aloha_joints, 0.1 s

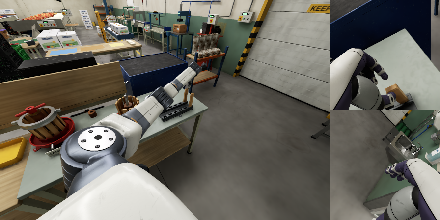R joints 112 67 -60 90 -96 106 -159, 491 -426 548, 0 0 -100, 100 0 0, 96, tips 15 -12 123, 21 106 124, 4 106 125, -13 107 122, -28 104 102. L joints 67 30 -28 36 6 -75 77, 740 549 179, 24 -4 -97, -16 -99 0, 15, tips 15 -26 124, 15 -68 125, 7 -44 74, -10 -40 66, -22 -39 60. Torso joints 731. Head 50 43. Camera 104 63 648, 48 56 -68, 76 -65 0
[1.169, 0.531, -0.487, 0.633, 0.109, -1.312, 1.346, 0.16, 0.015, -0.026, 0.124, 0.015, -0.068, 0.125, 0.007, -0.044, 0.074, -0.010, -0.040, 0.066, -0.022, -0.039, 0.060, 1.959, 1.172, -1.049, 1.575, -1.673, 1.854, -2.779, 1.00, 0.015, -0.012, 0.123, 0.021, 0.106, 0.124, 0.004, 0.106, 0.125, -0.013, 0.107, 0.122, -0.028, 0.104, 0.102, 0.731, 0.865, 0.742]

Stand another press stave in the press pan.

[1.147, 0.517, -0.485, 0.594, 0.101, -1.262, 1.363, 0.09, 0.015, -0.030, 0.124, 0.015, -0.064, 0.125, 0.007, -0.044, 0.074, -0.010, -0.040, 0.066, -0.021, -0.039, 0.060, 1.959, 1.171, -1.049, 1.574, -1.673, 1.853, -2.780, 1.00, 0.015, -0.012, 0.123, 0.021, 0.106, 0.124, 0.004, 0.106, 0.125, -0.013, 0.107, 0.122, -0.028, 0.104, 0.102, 0.731, 0.863, 0.742]
